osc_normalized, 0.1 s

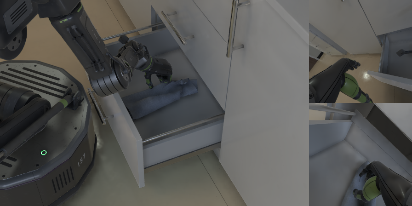R 410 -330 142, 0 1 -100, 78 -62 0, 26, tips 15 18 124, 15 75 125, 6 44 74, -10 40 66, -21 39 59. L 358 -34 394, 0 0 -100, -100 0 0, 96, tips 15 12 123, 21 -106 124, 4 -106 125, -13 -107 122, -28 -104 102. Camera -762 -859 1420, 62 29 -73, 41 -91 -2

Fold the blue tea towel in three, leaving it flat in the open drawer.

[0.001, 0.003, -0.043, 0.000, 0.000, 0.000, 0.45, 0.000, 0.000, 0.000, 0.000, 0.000, 0.000, 0.000, 0.000, 0.000, 0.000, 0.000, 0.000, 0.000, 0.000, 0.000, 0.000, 0.000, 0.000, 0.000, 0.000, 0.000, -1.00, 0.000, 0.000, 0.000, 0.000, 0.000, 0.000, 0.000, 0.000, 0.000, 0.000, 0.000, 0.000, 0.000, 0.000, 0.000]
